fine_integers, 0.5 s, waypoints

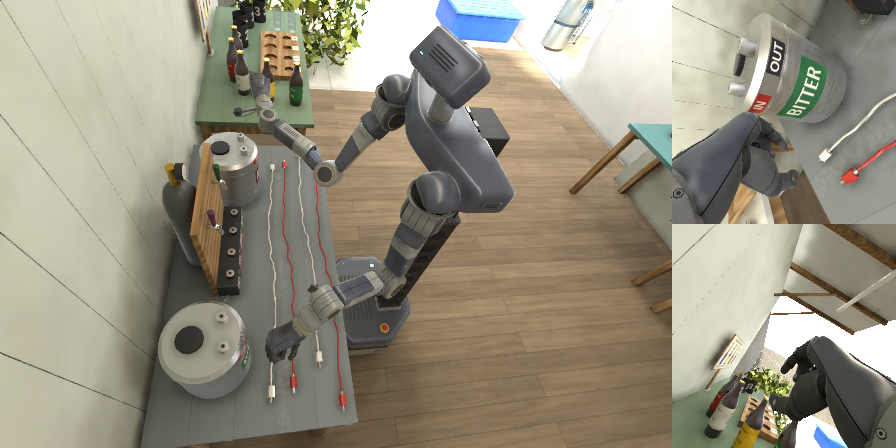R 546 -575 1115, 21 -86 -46, 3 -47 88, 19, tips 15 23 124, 15 71 125, 6 44 75, -10 40 66, -22 39 60. L 452 449 928, 0 44 -90, -100 7 4, 19, tips 15 -23 124, 15 -71 125, 6 -44 74, -10 -40 66, -21 -39 59. Base. Camera 458 699 1913, -17 -57 -80, -98 12 13
54556,-57518,111485,20497,1677,2015,1917,1493,2297,12437,1525,7070,12515,627,4358,7451,-1008,4020,6640,-2159,3898,5993,45231,44948,92789,-18998,20528,4784,1944,1495,-2273,12433,1524,-7070,12516,627,-4364,7444,-989,-3995,6636,-2093,-3892,5918,0,0,0

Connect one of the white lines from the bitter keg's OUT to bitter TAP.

46725,-60653,108925,16912,5841,174,1877,1517,2347,12402,1545,7094,12490,663,4330,7387,-1012,4022,6648,-2119,3890,5958,46291,45900,88821,-18424,19743,5919,1892,1517,-2342,12400,1544,-7093,12491,666,-4340,7389,-995,-4003,6657,-2136,-3890,5985,4,3,2
